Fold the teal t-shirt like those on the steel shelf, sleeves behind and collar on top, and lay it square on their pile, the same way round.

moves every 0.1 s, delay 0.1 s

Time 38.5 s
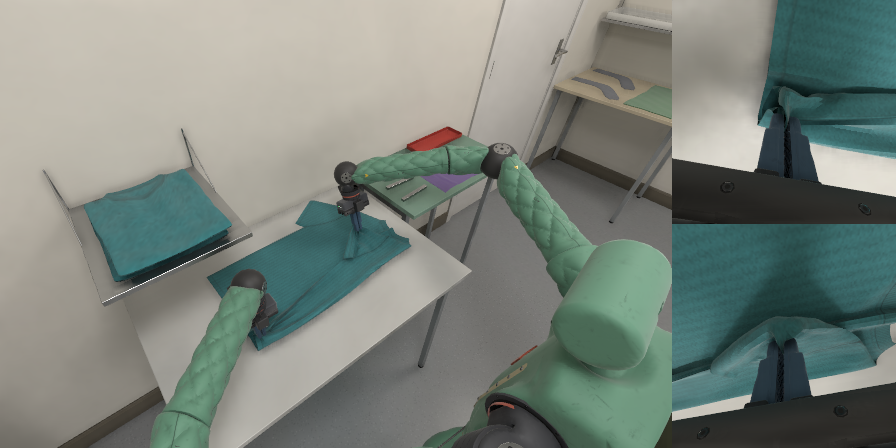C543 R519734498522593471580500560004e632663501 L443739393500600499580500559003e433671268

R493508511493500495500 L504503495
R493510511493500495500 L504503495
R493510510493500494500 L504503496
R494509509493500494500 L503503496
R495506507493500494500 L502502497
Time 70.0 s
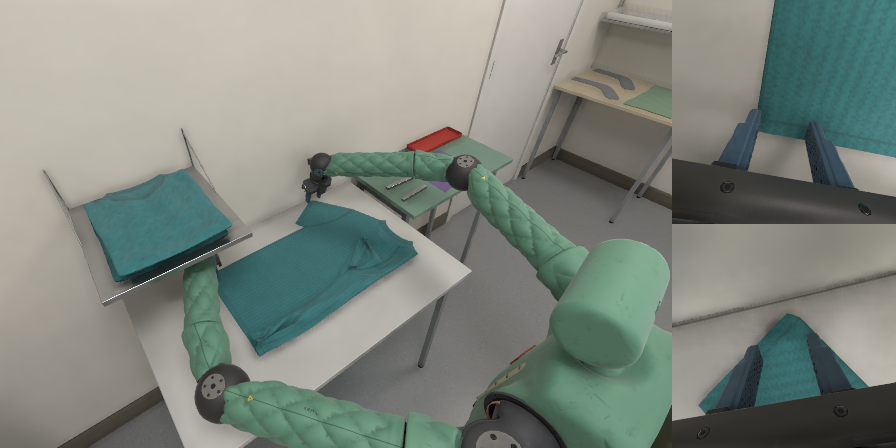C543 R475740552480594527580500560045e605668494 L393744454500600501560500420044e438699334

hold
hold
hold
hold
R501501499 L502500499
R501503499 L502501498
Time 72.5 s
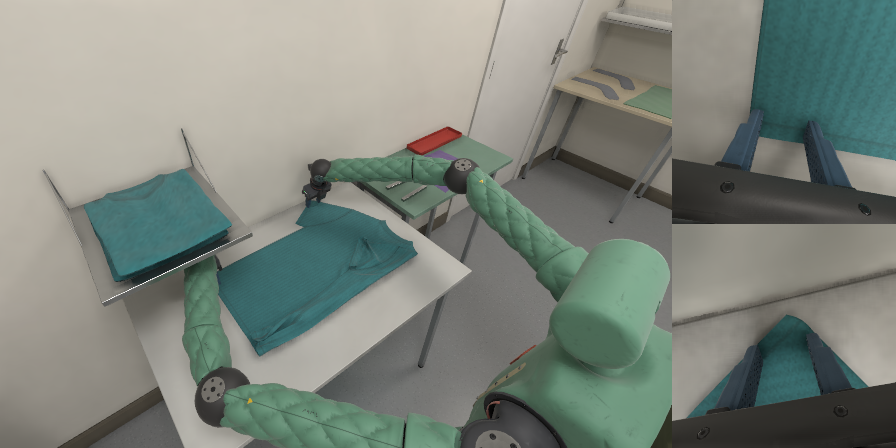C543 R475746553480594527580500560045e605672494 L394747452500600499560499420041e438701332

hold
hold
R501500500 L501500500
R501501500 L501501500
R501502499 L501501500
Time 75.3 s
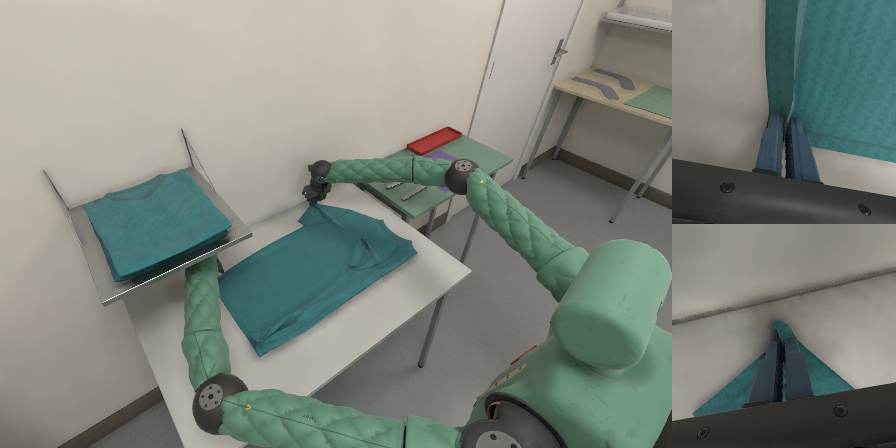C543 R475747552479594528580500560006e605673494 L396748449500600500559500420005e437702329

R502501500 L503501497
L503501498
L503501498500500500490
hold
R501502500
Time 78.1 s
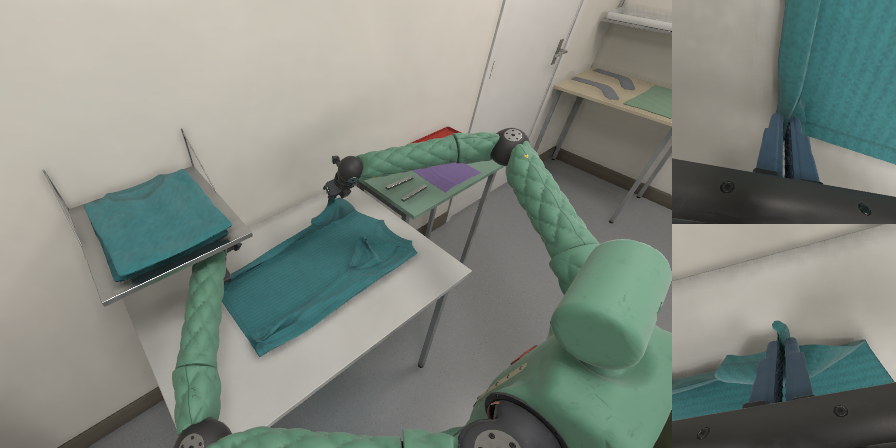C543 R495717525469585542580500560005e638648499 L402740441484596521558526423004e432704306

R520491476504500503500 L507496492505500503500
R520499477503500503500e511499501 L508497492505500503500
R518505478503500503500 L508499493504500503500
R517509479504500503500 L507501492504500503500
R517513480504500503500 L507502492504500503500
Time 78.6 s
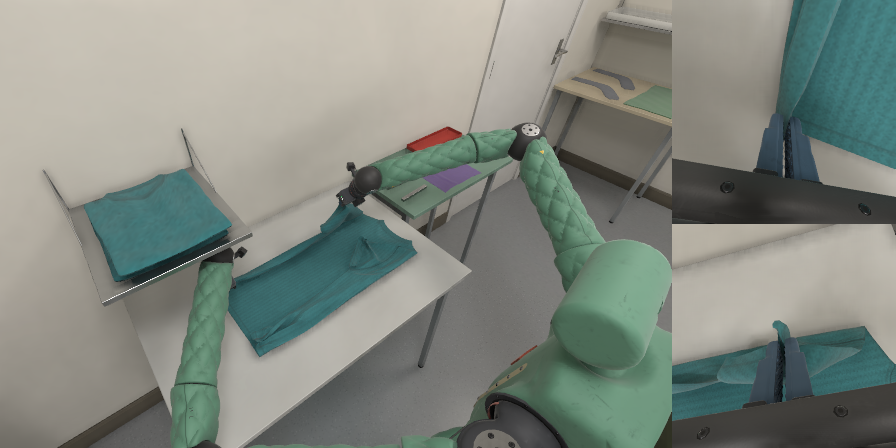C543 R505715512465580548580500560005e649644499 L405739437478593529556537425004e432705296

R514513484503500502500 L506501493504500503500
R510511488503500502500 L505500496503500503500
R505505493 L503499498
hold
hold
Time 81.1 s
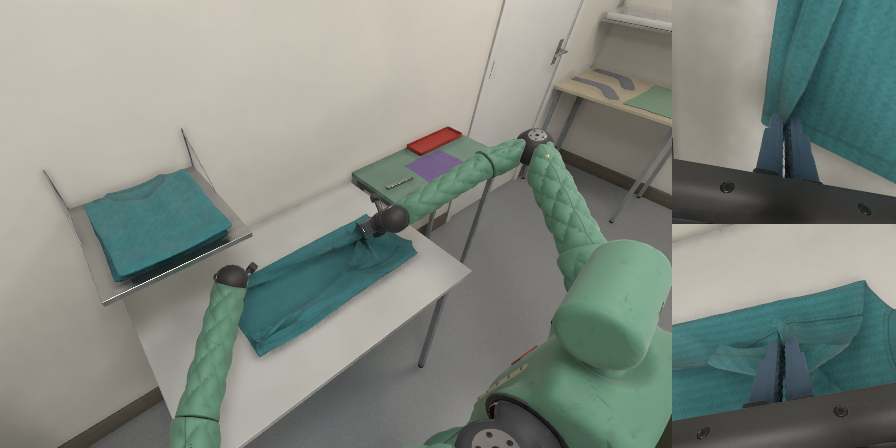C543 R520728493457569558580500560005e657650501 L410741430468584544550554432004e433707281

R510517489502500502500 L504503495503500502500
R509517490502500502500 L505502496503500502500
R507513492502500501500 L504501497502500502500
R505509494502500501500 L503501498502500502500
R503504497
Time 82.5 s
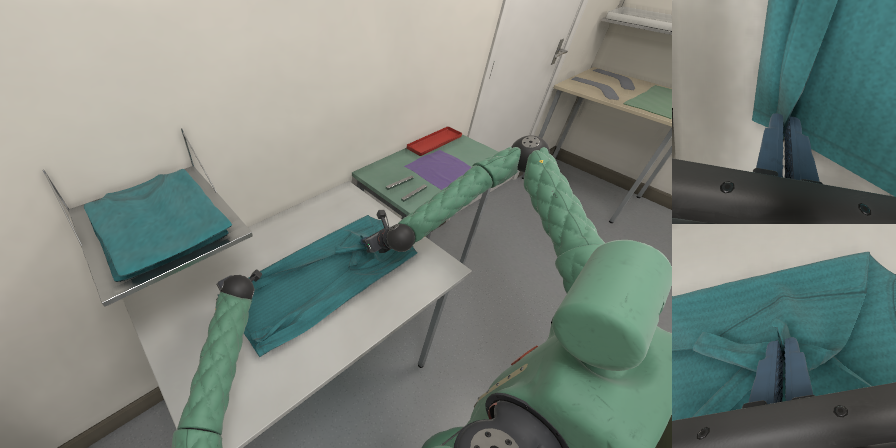C543 R524738488455565561580500560005e657657503 L412743428465581547548559435004e433708276

R502499499500500501505 L501498500500500500510
L501497500500500500504
hold
hold
hold
hold
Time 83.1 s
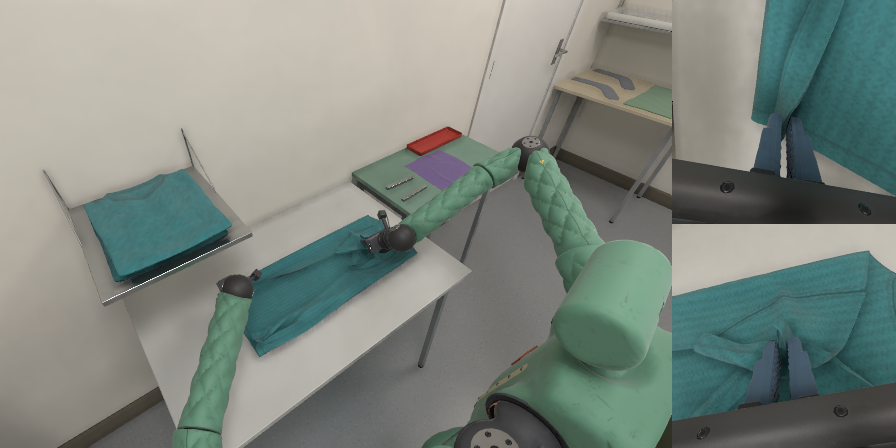C543 R524738488454565561580500560010e657658503 L412743428465581547548559435007e433708276

R501498500500500500510 L501498500500500500508
L501497499
R501498500500500500510 L501496499500500501514
R502498499 L502495499
R502498499500500500510 L502495500500500500508
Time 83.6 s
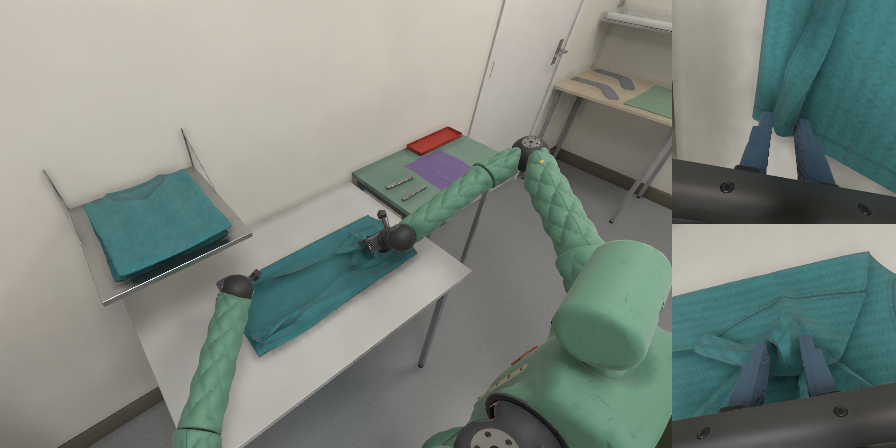C543 R524738488455565561580500560030e657657503 L412742428465581547548559435022e433708275

R502498499 L502494500
R502496497499499499500 L503493498500499499503
R503492494497499498500 L506492494501496497500
R504487491496498497503e499489497 L509490489502494496503
R504481488496498497500 L514487485502493496500
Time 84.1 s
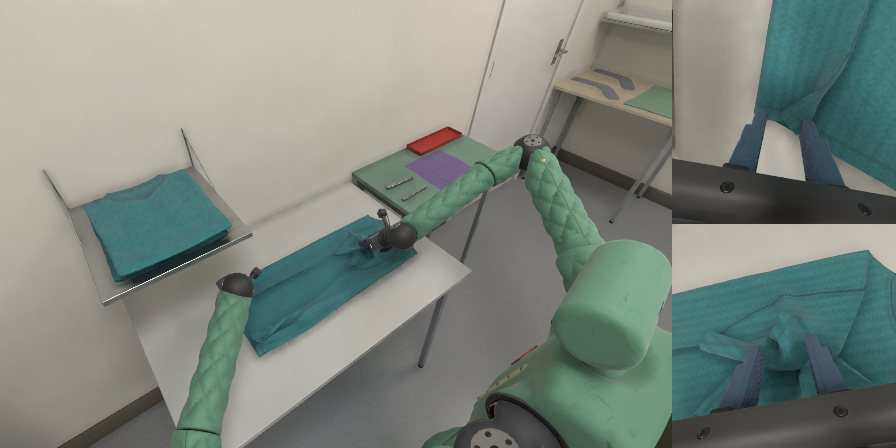C543 R525736486455568558580500561043e658656503 L413739426465581547552558438036e433708275

R505478485496498497500 L516486483502493496503
R505477485496498497500 L517485481502494496500
R505479486496497497503 L516487483502494495503
R504482489496497496500 L513489486501493495500
R503488493496498497500 L509493491501495496500
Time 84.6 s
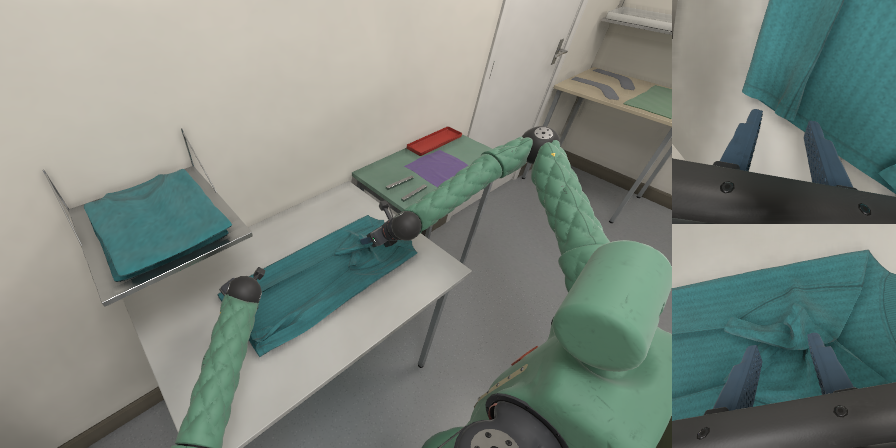C543 R527725478457575551576500565046e661647500 L421733416466582545565555448042e434705266

R501495497 L505496496
L502498499500499500500
hold
hold
R495498497499501499500 L504498498500496497500
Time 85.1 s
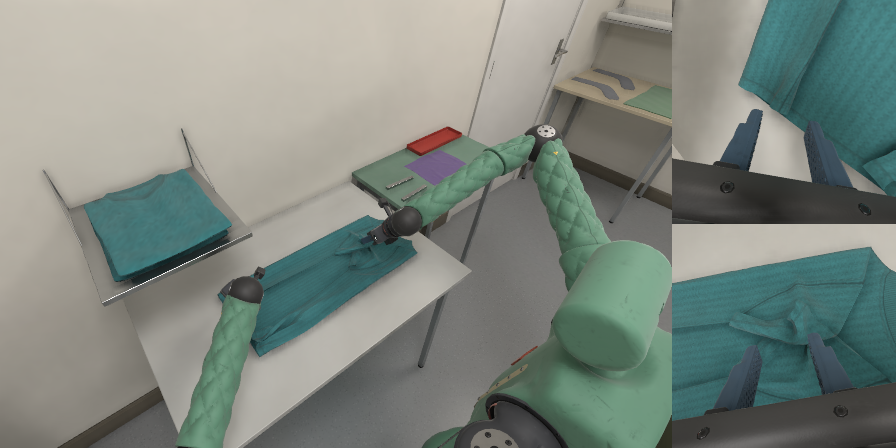C543 R527724477458576549576501565046e661646500 L422732415466583545567555450042e434705266

R487497494498502498500 L506497495501491494500
R479497491497502497500e467494497 L507498493502488493500
R474498490497501497500e463494496 L508498492501488493503
R469497489497501498500e460496495 L509497492501488493500
R466497488497502498503 L510496491501488493500e499498502
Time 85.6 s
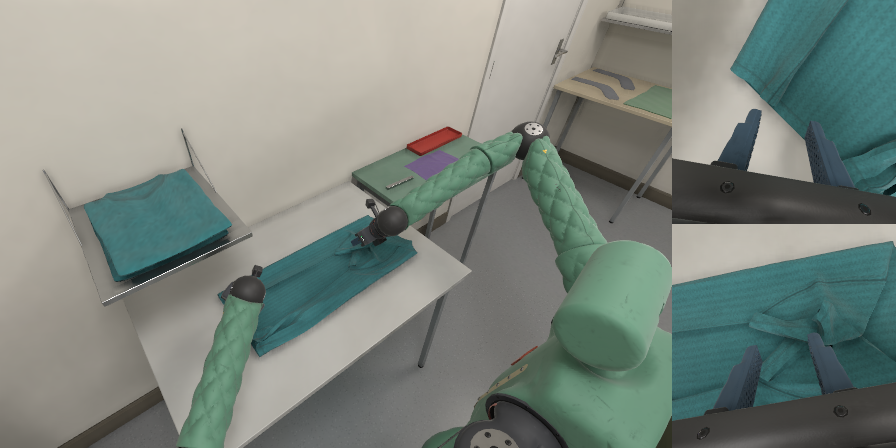C543 R516723474462580546578500563046e649643499 L425732412468586541580547464045e434705265

R463497486497502498500 L511497490501489493500
R460497485497501498500 L512497490501489493500
R459498485497501497500 L512497490501488493500
R459498485497501497500 L511497490501488493503
R460497485497501498500e453503486 L511498490501489493500
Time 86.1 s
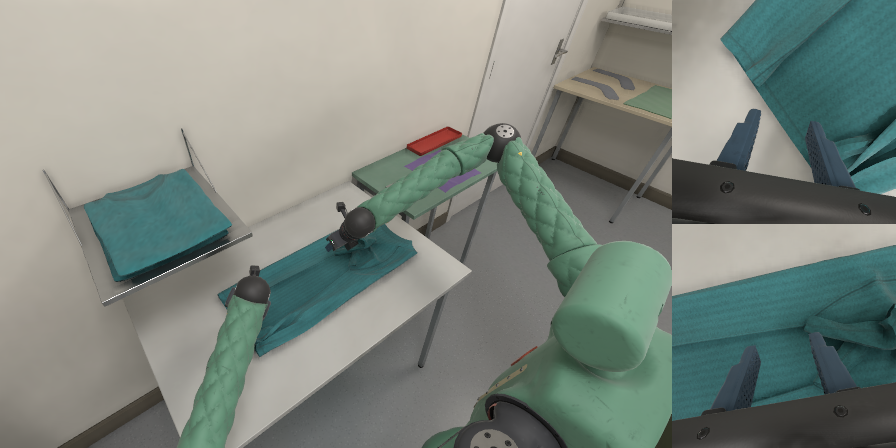C543 R495723466468585542579499561049e626642494 L430731407471589536592536484045e435704264

R460498486497501498500 L511497491502489493500
R461500486498501498500 L510497492502488493500
R460504486497501499500 L509498493501488493500
R457506486497500499500 L508499494501490494500
R457509487497500498500 L508499494501491496500
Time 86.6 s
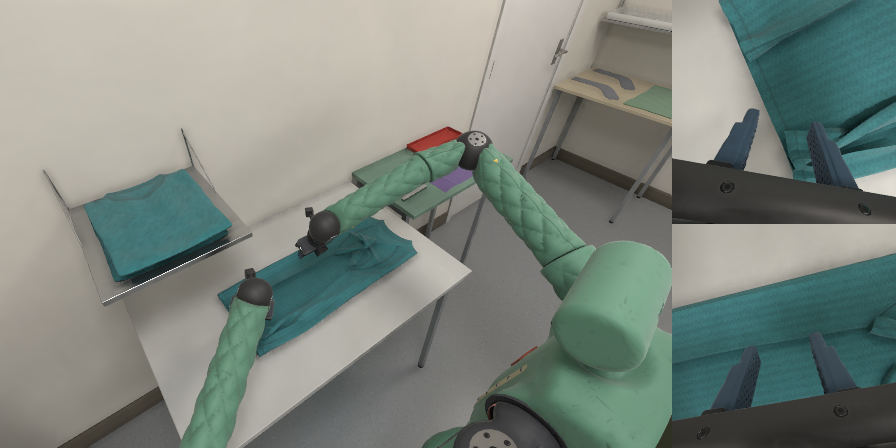C543 R472724459472588538581500559049e603644487 L434731402476591532597524505048e435704262

R456512485497500498500 L508499494501491496500
R457513485498499499500 L507499494501492496500
R458513484498499499500 L507500495500491497500
R460512485497500498500 L507501495500491497500
R463511486497500498500 L508501495501492497500
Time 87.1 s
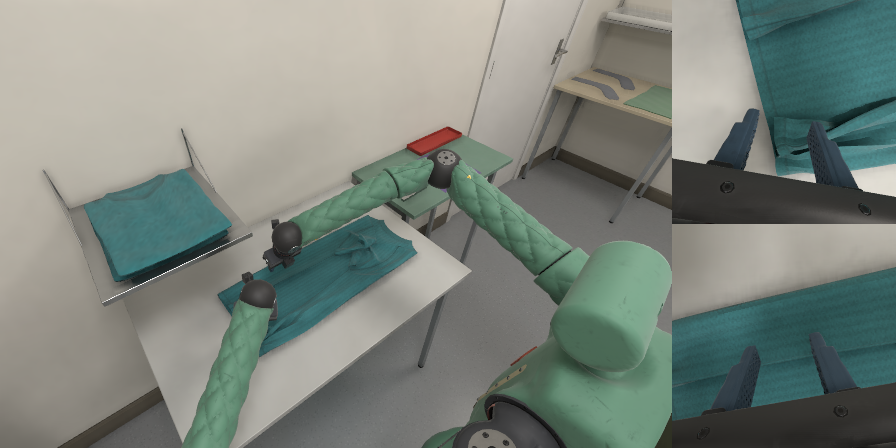C543 R448731452476591533580499560049e580653476 L438732399477593530596517521048e435705260

R466510485497500499500e463521473 L507501494501492496500
R469508485498500499500e466518472 L507501494501491496500
R471506486 L506501495501491497500
R472506485499500500500 L506501496501491497500
R472505484498500500500 L506501496501491496500
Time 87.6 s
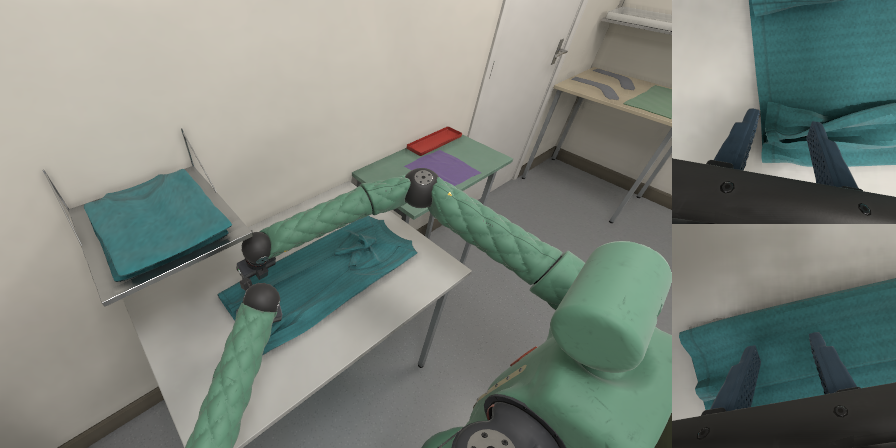C543 R430737444479593529580499559049e563660463 L440734396478594528592511537048e436706259

R473505485 L506501496501491496500
R476505486499500499500 L505501497501492497500
R479504487499500499500 L505501497500492497500
R482503488499500499500 L504500497500491496500
R486502491499500500500 L504500498501491496500
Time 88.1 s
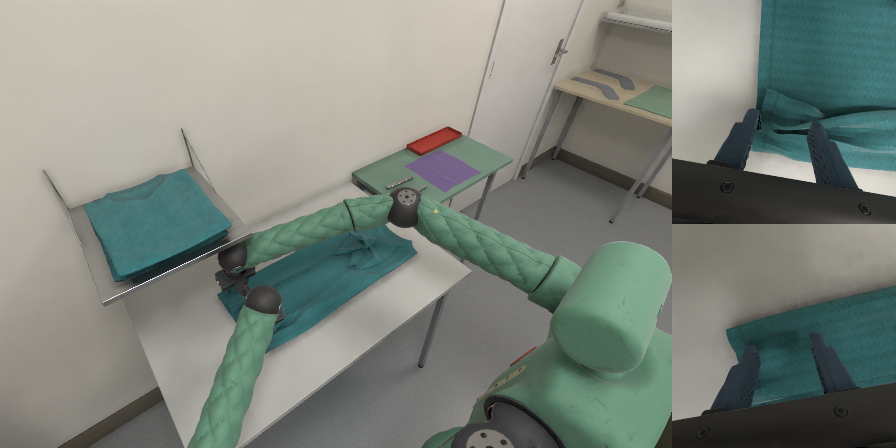C543 R416740437481595527581499559049e550667450 L443735394480595525586504551048e436706258

R491500493499499500500 L503499499501492497500
R497499497 L503499500501495498500
hold
hold
hold
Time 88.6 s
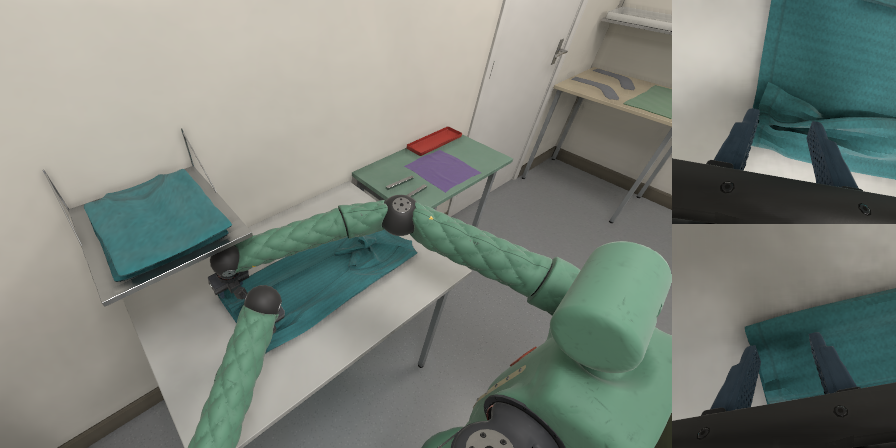C543 R412741435482595525580500560049e546670445 L443736394482595525580499560048e436707259

R501499500 L501501500500500500503
R501501500500501500500 L502504501500500500504
R502502500 L503508501
R502503500 L503510501499500501504
R502503501 L503510502
R502503501 L503509502
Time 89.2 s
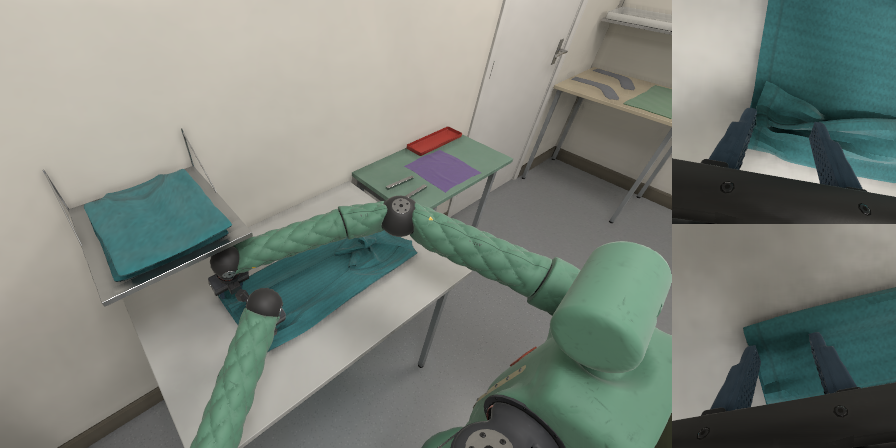C543 R412743435482595525581499559049e546671445 L444739394482595525580500560053e436708259

R503503501499500500500 L503507501e500502501
R502502500 L503505501
hold
hold
hold
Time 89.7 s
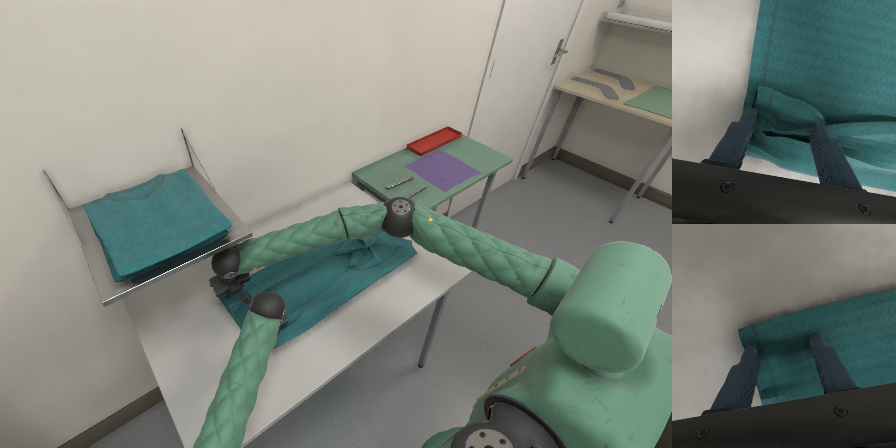C543 R412745435482595524581500559049e546672445 L445744395481595524580501560053e436709259

hold
R502498500
R502497500
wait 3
R502499499 L501499500
R502500499 L501500500
R502501500 L501501500
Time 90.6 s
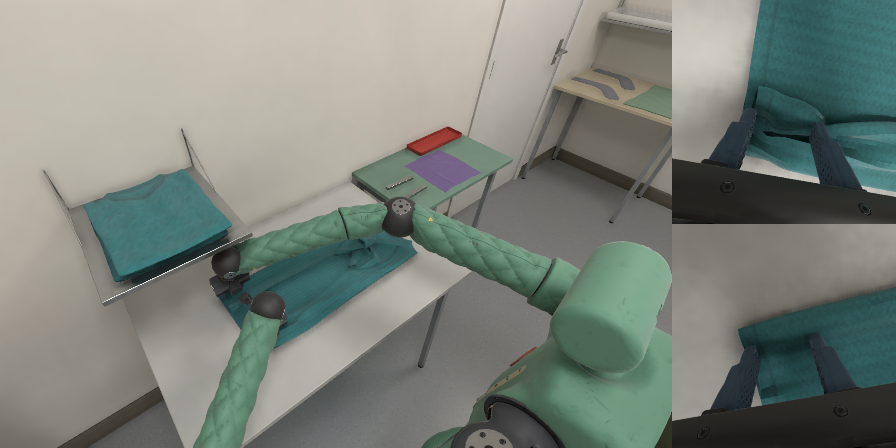C543 R412745435482595524581500559049e546672445 L444744395481595524580500560053e436709259

R501502500 L502501500
R501502500 L502501500
R502501500 L501500500
R502501500 L501500500
R501502500 L501501500
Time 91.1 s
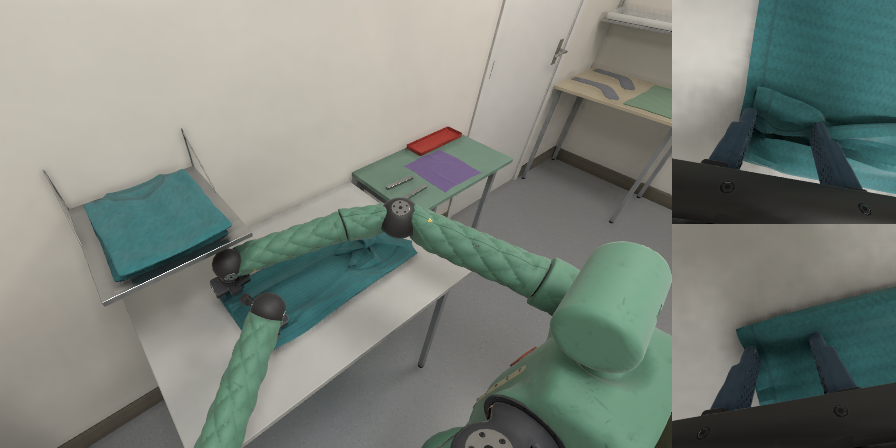C543 R412746435482595524581500559050e546673445 L445745395481595524580500560053e437710259

L501501500
R502501500 L501501500
L501501500
L501501500
L501501500
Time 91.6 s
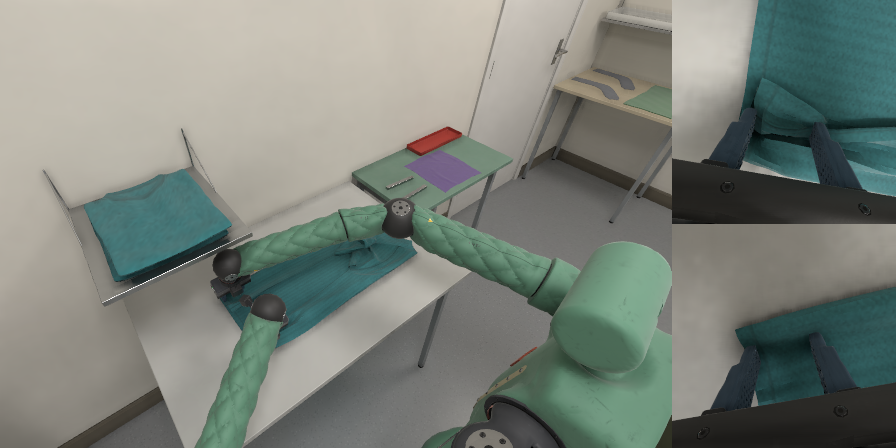C543 R412747435482595524581500559050e546673445 L445746395481595524580500560053e437710259

hold
R502502500500500500493 L502500500500500500492
R503502501 L503501501
R503501502500500500490 L503501502500500500490
R504501502 L503501502
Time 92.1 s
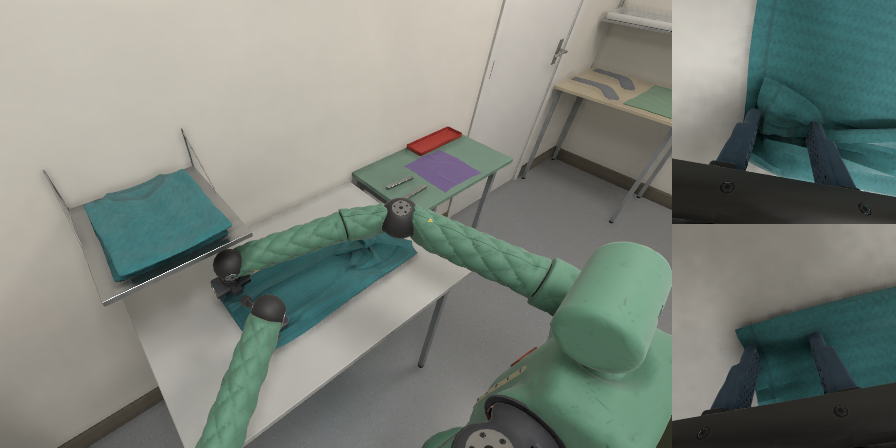C543 R413747435481595524581500559047e546673446 L445747395482595525580500560046e437710259

R504501502500500500490 L503501501500500500490
R504501502500500500490 L503501502500500500490
R503501501501500500497 L503501502500500501495
R503501501 L504501502
R504501502500500499492 L504501501500500500493
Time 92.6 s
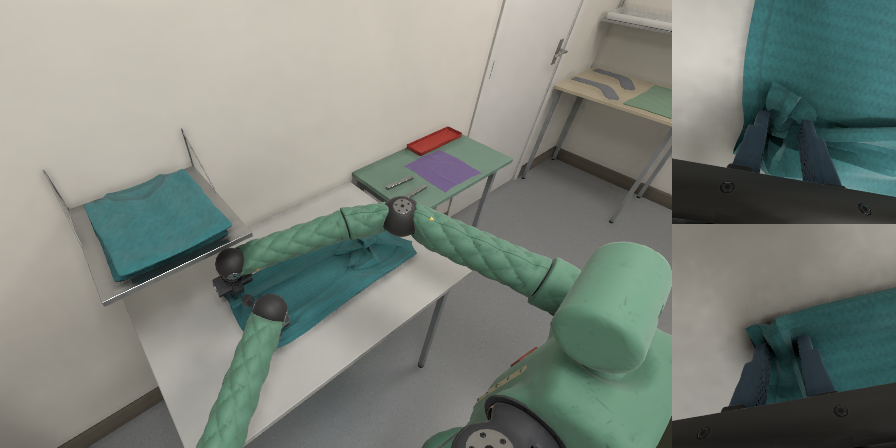C543 R414747436481595525581501559028e547673447 L446747396481595525580500560029e437711260

R504502502 L503501502
R504501502500500500495 L503501502499500500493
R504501502 L504501502
R504502502500500500493 L503502502500500500493
R504501501 L503501502
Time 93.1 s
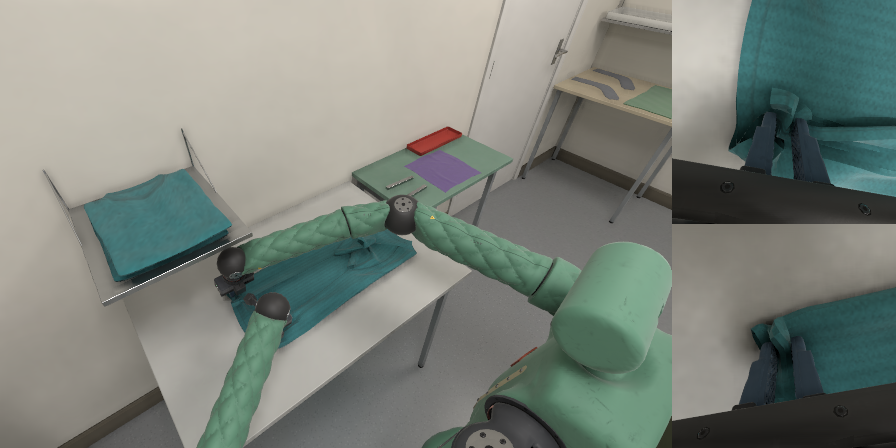C543 R415747437481595525581501559016e548673448 L447747397481595524580500560017e436711261

R504501501500500499496 L503501502500500500494
R504502502 L503502502
R504502502 L503501502
R504501502 L504501502
hold
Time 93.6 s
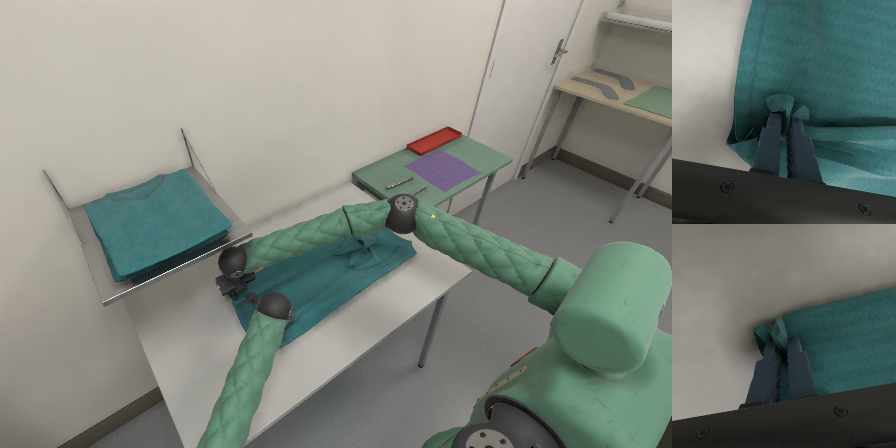C543 R416747438482595524581500559009e549672449 L448747398481595525580500560008e436712262

R503502501
hold
R502501501
hold
hold
L502502501
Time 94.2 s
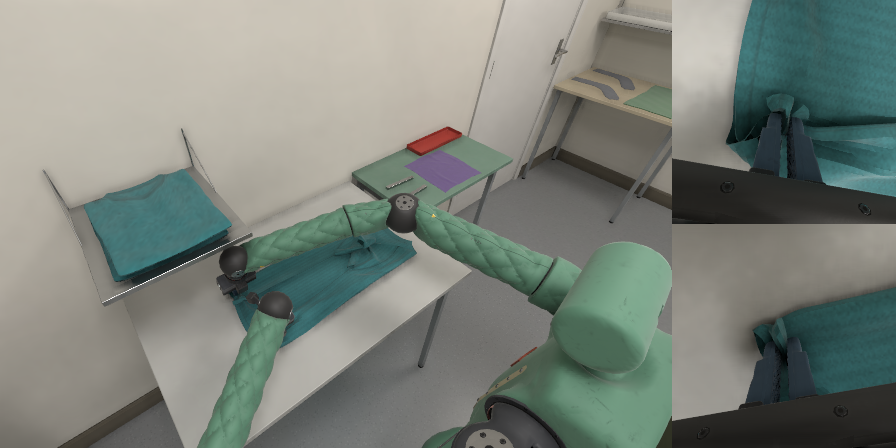C543 R416747438482595524581500559009e549672450 L448747398481595525580500560008e436712262

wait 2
L501502500
hold
R503501501500500501500 L502501501499500501500
R504499502499500502500 L503499502498500502500
R506496504498500503500 L506496504497500503500
R508493505498499503500 L508493505497500503500
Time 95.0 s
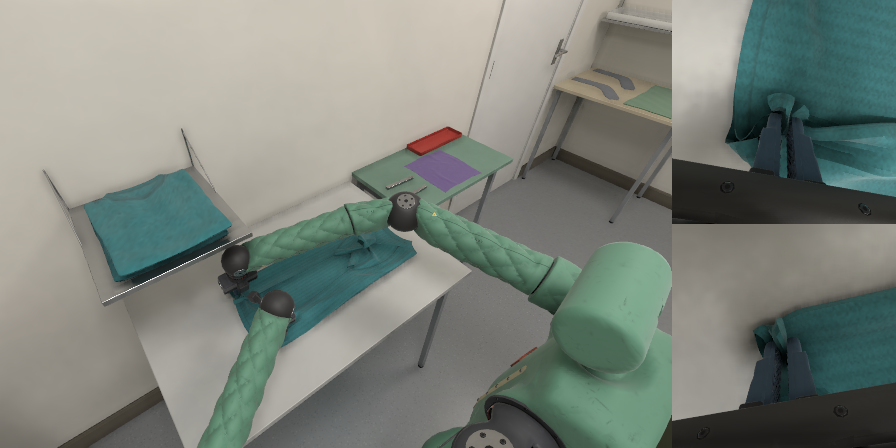C543 R417747439480595524581502559009e550672451 L449746399479595523580503560008e436712264

R510489507498499503500 L510489506498500503500
R512486506497500503500 L511487507498500503500
R513484508497500504500 L513486508497500503500
R514484509498500504500 L514485510497500504500
R516482512498500503500 L516482511497500504500
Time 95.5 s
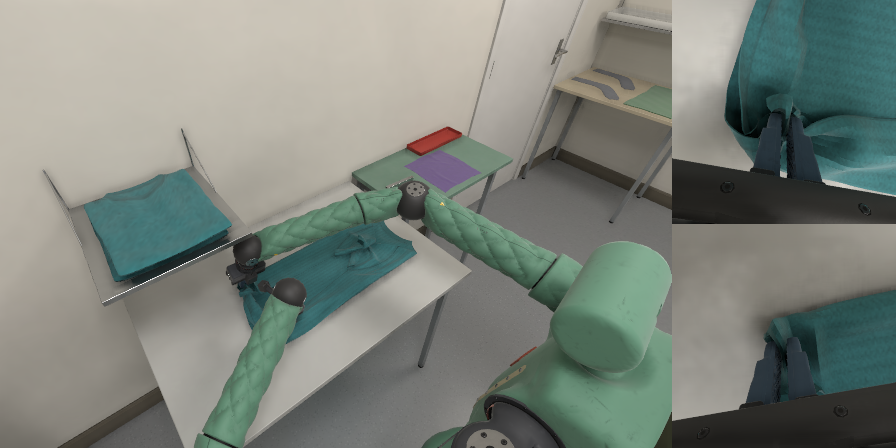C543 R422741443474594519580510559009e558669460 L454741402474595519580510559007e434712273

R519479513497500504500 L519480513497500504500
R522476515496500504500 L521476515497500504500e496495535
R525472518496500504500 L524474518496500504500e495483540
R524472518496500504500 L523473517496500505500e494470537
R520476515496500504500 L520477514497500505500e496469531
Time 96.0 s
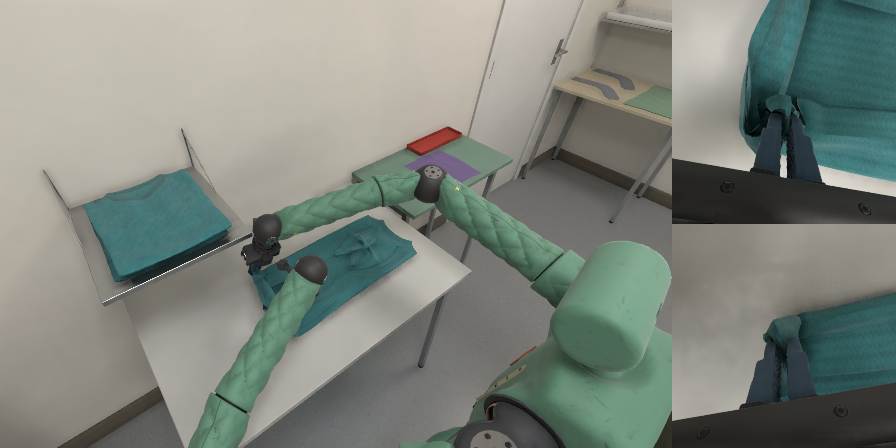C543 R433729451467593514579519559009e572663472 L465730410467593513579520558007e432708290

R513485508497500503500 L513485508498500503500e498479519
R506492503499500502500 L505493503
L501498500
hold
hold
